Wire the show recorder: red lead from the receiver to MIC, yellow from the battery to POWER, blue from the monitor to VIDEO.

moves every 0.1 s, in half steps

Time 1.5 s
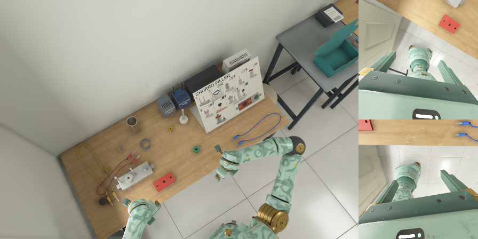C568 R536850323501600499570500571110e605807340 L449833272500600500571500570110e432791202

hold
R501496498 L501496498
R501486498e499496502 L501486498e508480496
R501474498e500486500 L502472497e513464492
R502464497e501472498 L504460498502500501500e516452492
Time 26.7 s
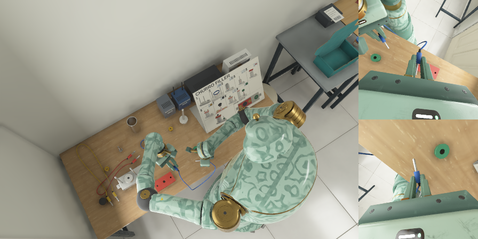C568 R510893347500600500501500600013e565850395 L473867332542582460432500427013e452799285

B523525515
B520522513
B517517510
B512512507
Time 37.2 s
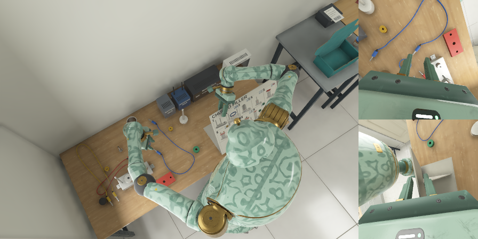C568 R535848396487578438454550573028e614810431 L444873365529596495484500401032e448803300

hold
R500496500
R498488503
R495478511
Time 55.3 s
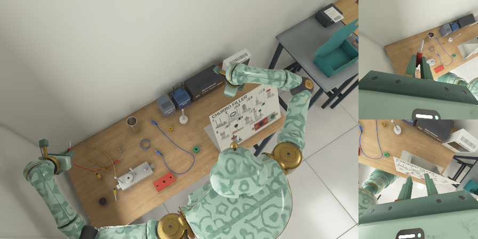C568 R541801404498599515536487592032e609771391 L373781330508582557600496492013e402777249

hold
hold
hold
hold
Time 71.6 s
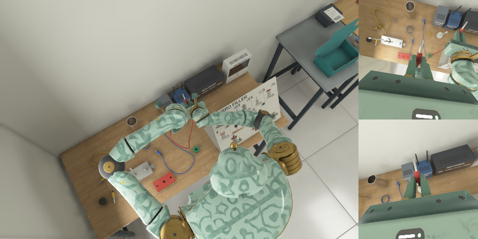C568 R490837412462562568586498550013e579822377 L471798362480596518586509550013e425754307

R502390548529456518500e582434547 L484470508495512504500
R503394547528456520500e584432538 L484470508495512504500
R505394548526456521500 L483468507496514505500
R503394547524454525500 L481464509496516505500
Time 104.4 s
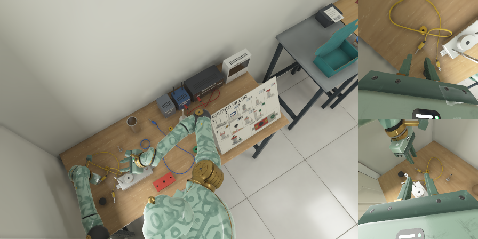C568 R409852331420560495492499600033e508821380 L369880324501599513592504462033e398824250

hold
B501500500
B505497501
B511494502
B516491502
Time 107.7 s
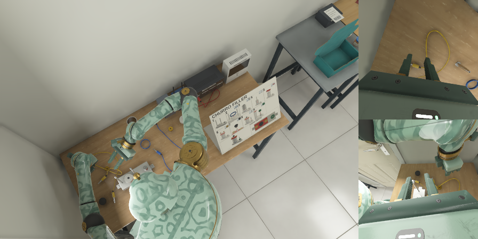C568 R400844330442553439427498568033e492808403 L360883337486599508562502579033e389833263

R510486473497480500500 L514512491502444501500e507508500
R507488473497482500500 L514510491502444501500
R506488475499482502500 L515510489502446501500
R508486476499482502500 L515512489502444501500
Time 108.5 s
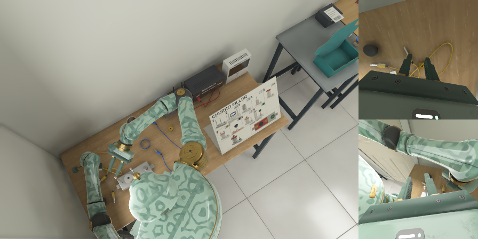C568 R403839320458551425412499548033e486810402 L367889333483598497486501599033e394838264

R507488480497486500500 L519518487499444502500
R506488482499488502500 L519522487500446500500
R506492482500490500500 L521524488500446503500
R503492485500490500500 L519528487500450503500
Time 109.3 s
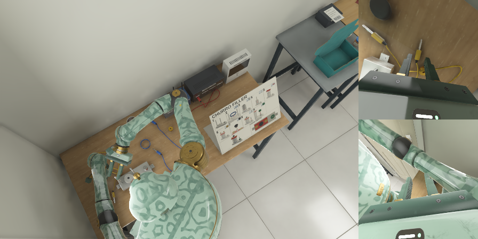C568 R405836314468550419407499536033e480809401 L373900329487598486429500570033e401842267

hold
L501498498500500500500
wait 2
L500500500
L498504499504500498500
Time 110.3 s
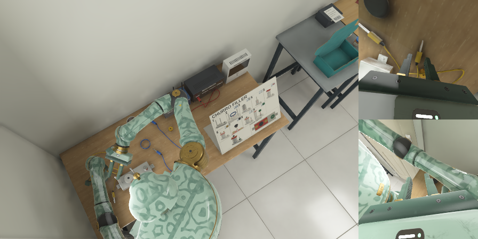C568 R405836314468550419407499536033e480809401 L373903328492599491428500569033e400843264

L497508498506500495500
L498510499
L501510498
L501510498
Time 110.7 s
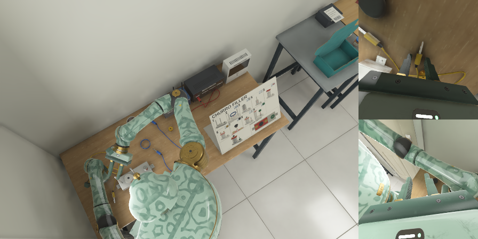C568 R405836314468550419407499536033e480809401 L373905328495600494428500569033e400844263

L500510500
L500510500
L500510500
L501512498
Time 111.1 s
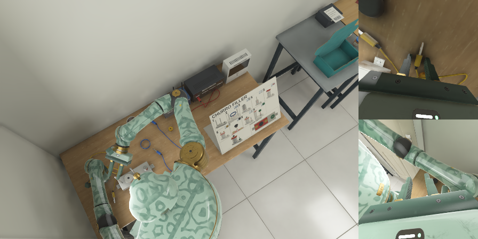C568 R405836314468550419407499536033e480809401 L372907328494600494428500569032e400844263

L501500498
hold
L500500500
hold
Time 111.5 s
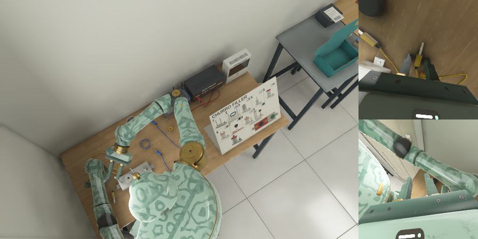C568 R405836314468550419407499536033e480809401 L373907328495600494428500569033e400844263

hold
hold
hold
L501502498500500500468
hold
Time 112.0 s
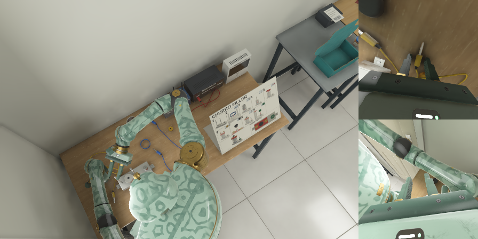C568 R405836314468550419407499536033e480809401 L373907328494600494428500569028e400844263

hold
hold
hold
hold
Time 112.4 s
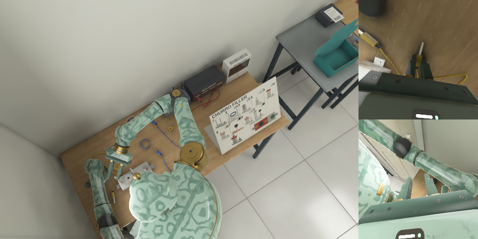C568 R405836314468550419407499536033e480809401 L373907328494600494428500569013e400844263

R501500498507492497500 L497484500
R501504498516480494500 L494464501500498500500
R495506494525470493500 L480438503501496498500
R488510489530464492500 L464422502502494497500
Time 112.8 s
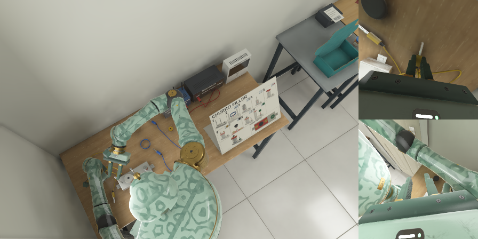C568 R405836314480559422403498524033e474807399 L371900328495600495427500568013e399843263

R481518486535460493500 L450410501502490497500
R473526486535460496500 L444410499502488497500
R467536484536460498500 L438412500504488498500
R464548482536460501500 L436414501504488498500
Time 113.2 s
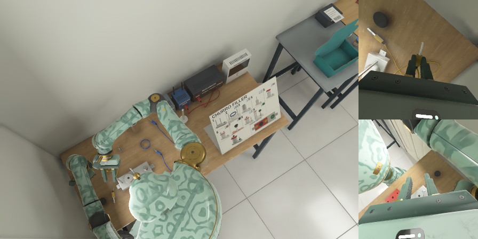C568 R399842311503576436400499495033e454801390 L359882328498600497422500563013e393835265

R460570481536462504500 L437422499504488498500
R458592480533464506500 L444430499504490498500
R461608482527470507500e441532431 L456446500504492498500
R469616485521478508500e459544441 L470464501
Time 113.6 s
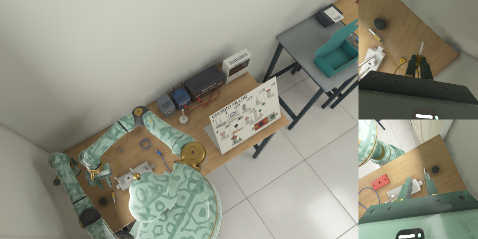C568 R391860307515589457405501469033e439804375 L347867328500600500418500557013e387823268

R477622491514484508500e475558450 L482478502500496500500
R483624493511490505500 L490486500
R489614495506494505500
R495600496 L498498499502500501500
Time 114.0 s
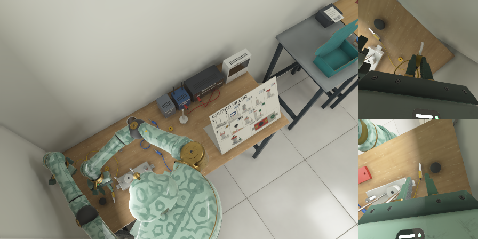C568 R387885305516593466408501460033e435816365 L345864328500600500417500555013e385819269

R498574499500500503500
R500550500500500503500
R500524500
R501508498 L503498500
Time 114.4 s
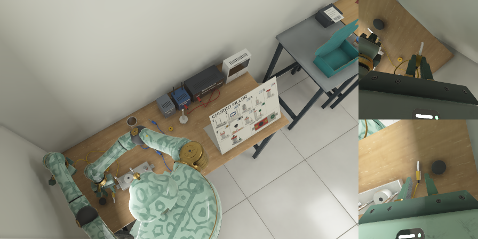C568 R387896305515593466409500459033e436823361 L344864328500600500417500555013e385819269

hold
hold
hold
R500502500
R500506500
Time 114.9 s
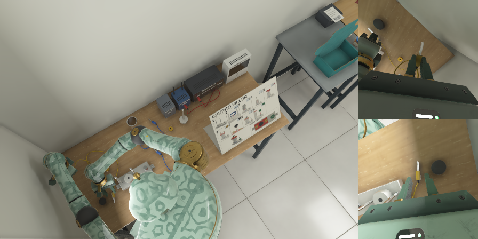C568 R386897305515593466409500459033e436824361 L345864328500600500417500555013e385820269

R501510498
R501510498
R501510498
R501510498
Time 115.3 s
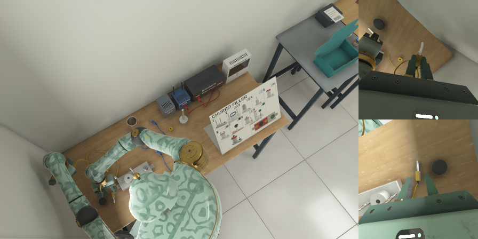C568 R386899305515593466409500459033e436825360 L345864328500600500417500555013e385820269

R501512498502500501500
R500512500
R500510500
R501510498
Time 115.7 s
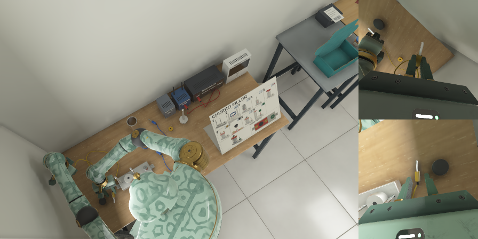C568 R386901305514593467409500459033e436826359 L345864328500600500417500555013e385820269

R503510500
R502512501
R500510500
R501510498
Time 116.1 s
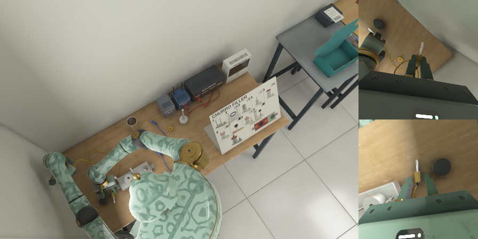C568 R387904305515593467409500459033e436828358 L345864328500600500417500555013e385820269

R501510498
R500512500
R500510500
R501510498
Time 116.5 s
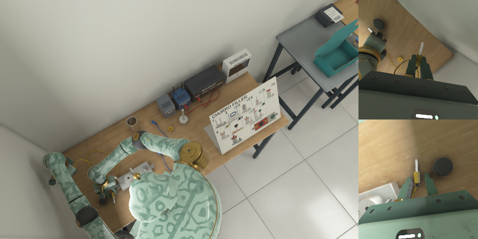C568 R386906305514593467409500459033e436829357 L345864328500600500417500555013e385820269

R501510498
R500500500
hold
hold
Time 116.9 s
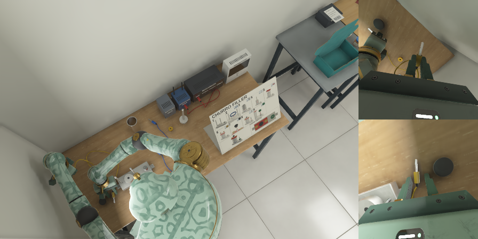C568 R386907305515593467409500459032e436829357 L345864328500600500417500555013e385820269

hold
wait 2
R501500498
R501502498500500500468
hold
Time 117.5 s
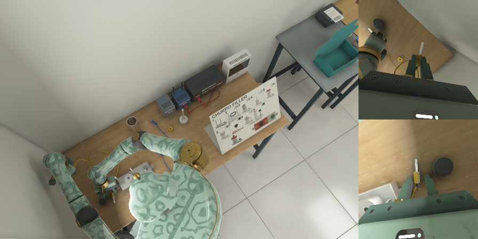C568 R386907305514593467409499459025e437829357 L345864328500600500417500555013e385820269

hold
hold
hold
hold
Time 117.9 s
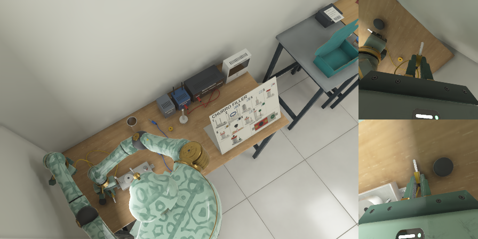C568 R386907305514593467409500459013e436829357 L345864328500600500417500555013e385820269

R502474501500502500500 L500492500
R502442501500504500500 L500484500
R499408502500506500500 L500472500500502500500
R499388502500508497500 L502466501499504502500
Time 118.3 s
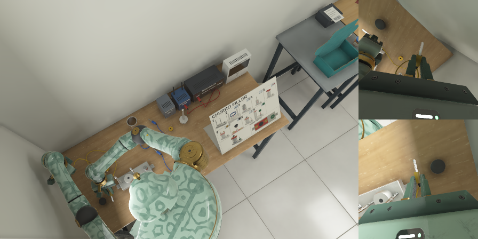C568 R386893305513593466407499463013e436824362 L344860328500600500417500556013e385819269

R499376502500512497500 L500462500500506503500
R500374503498514499500e496420539 L499458502500508503500
R501374506500518500500 L497454500499510504500
R501372506500522500500 L498450503499512504500
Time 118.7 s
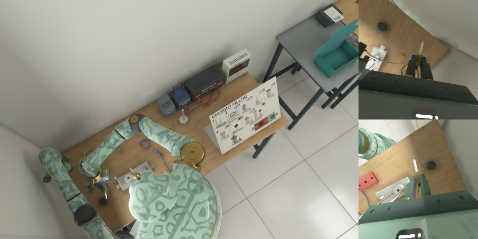C568 R386867306508593465403499474013e436808370 L344852329497600500421497561013e385816270

R501372506500526497500 L495448504499514504500
R500374507500528497500 L495444504499516504500
R500376510498530499500 L496440505500520507500
R500374510498534499500 L495434506500522507500
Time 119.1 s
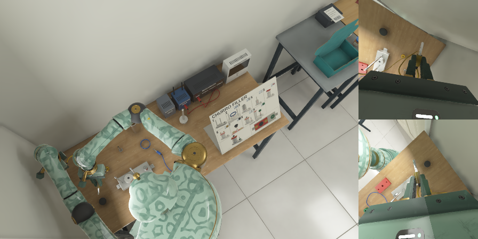C568 R386841308501593463400500495013e438791376 L343840330493600501430494571013e384810272

R502376514498540499500 L494430508500524510500
R503374517500544500500 L493426510502528511500
R504376522500546500500e537406510 L493420510502532511500e491448499
R504380525500548500500e543408506 L493416510502534511500e487440491
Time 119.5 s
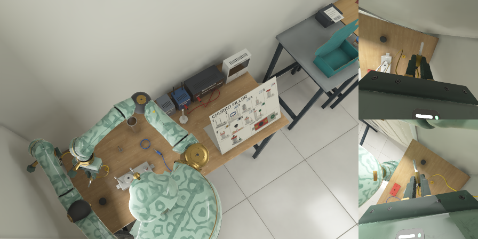C568 R386815312490593465404500527013e444773379 L341824332486599504447489584013e383801273

R506386529498550499500e548416505 L491414509505536511500e487440488
R510390534498554499500 L493412513506540512500
R512398541500554500500 L495412514508540513500
R515402550500554500500 L497410515508540513500
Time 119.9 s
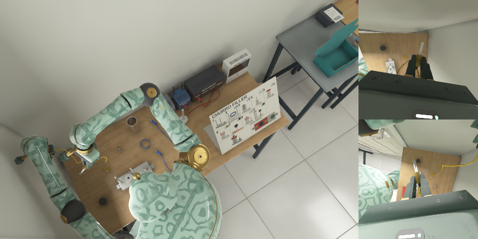C568 R388793320477593471421500562013e455756380 L340806335479597513474481595013e382789272

R522410562499552502500 L502410514509540511500
R529418573500548500500 L506414512512540511500
R533434581500540500500 L511430508510534510500
R534452579500528500500 L516450504507524507500
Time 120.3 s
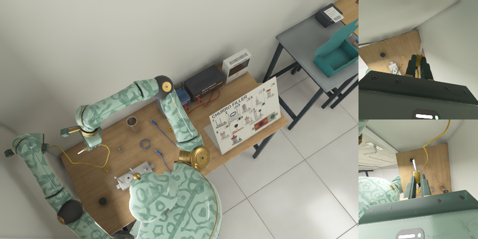C568 R394777335469592478445501583013e469747382 L341790337477594526501474597013e382780271

R529472563500514500500 L515472503503514502500
R520486544503506500500 L512486501
R509496521
hold
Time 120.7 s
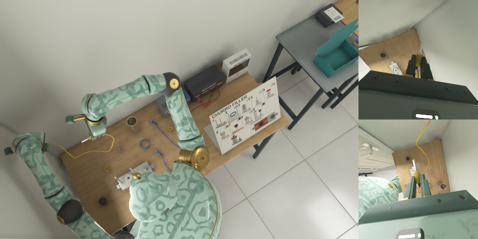C568 R397775343468593481449500586013e475747385 L343787337478594527505473596013e383779271

hold
hold
hold
hold
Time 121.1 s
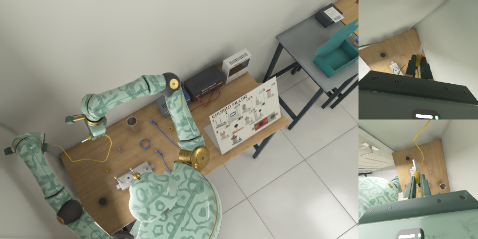C568 R397775343468593481449500586013e475747385 L343787337478594527505473596013e383779271

hold
L503500500
hold
hold
